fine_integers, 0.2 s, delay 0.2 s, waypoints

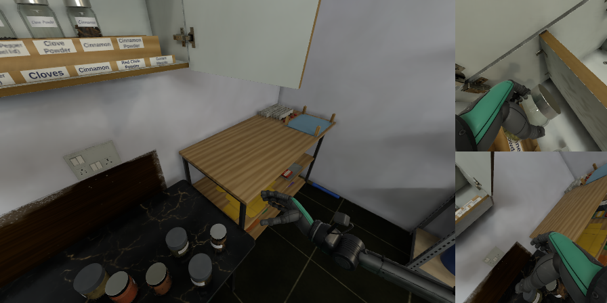R 424 -115 1078, 18 97 -16, 98 -18 1, 90, tips 15 -6 125, 21 99 126, 4 99 126, -13 100 122, -28 99 105. L 395 760 1591, 89 42 15, 43 -90 -2, 76, tips 15 -3 125, 20 -97 127, 3 -91 126, -13 -91 122, -28 -93 108. Base. Head 0 36. Camera 88 0 1529, 81 0 -58, 0 -100 0
42423,-11519,107768,-14669,-12356,-12570,9005,1545,-584,12468,2102,9903,12561,374,9939,12577,-1271,9985,12198,-2803,9925,10508,39514,76044,159094,-18125,-3864,-20899,7635,1522,-263,12471,1995,-9674,12681,346,-9123,12565,-1307,-9124,12215,-2762,-9302,10785,0,0,0,-9,6197

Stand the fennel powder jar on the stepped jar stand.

42488,-11480,107809,-14665,-12354,-12573,9038,1542,-585,12466,2149,9915,12578,380,10004,12566,-1265,9931,12182,-2801,9944,10513,41977,76823,158852,-18118,-3860,-20905,6139,1885,-5070,11563,2001,-8262,12884,389,-7713,12333,-1261,-8408,12245,-2768,-9357,10754,1,-8,-9,-7,6191
